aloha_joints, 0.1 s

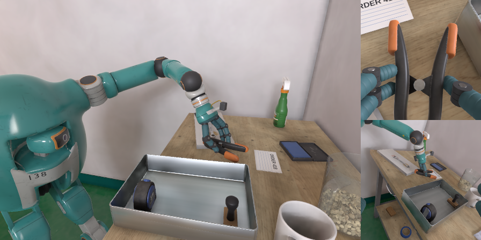R joints 67 60 27 141 109 -80 92, 324 -122 325, 37 88 -29, 90 -26 35, 126, tips 0 -75 146, 12 74 147, -12 74 147. L joints 97 93 -71 107 -98 61 -51, 584 358 66, 50 -3 -86, -6 -100 0, 51, tips 0 33 145, 12 -35 147, -12 -35 146. Torso joints 418. Camera 812 -192 400, -54 75 -38, 82 57 -3
[1.688, 1.625, -1.244, 1.875, -1.711, 1.071, -0.882, 0.40, 0.000, 0.033, 0.145, 0.012, -0.035, 0.147, -0.012, -0.035, 0.146, 1.176, 1.051, 0.468, 2.460, 1.901, -1.394, 1.608, 1.00, 0.000, -0.075, 0.146, 0.012, 0.074, 0.147, -0.012, 0.074, 0.147, 0.418]

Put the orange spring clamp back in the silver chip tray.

[1.709, 1.625, -1.227, 1.867, -1.691, 1.109, -0.890, 0.29, 0.000, 0.017, 0.141, 0.012, -0.017, 0.144, -0.012, -0.025, 0.145, 1.175, 1.051, 0.468, 2.461, 1.901, -1.394, 1.608, 1.00, 0.000, -0.075, 0.146, 0.012, 0.074, 0.147, -0.012, 0.074, 0.147, 0.418]
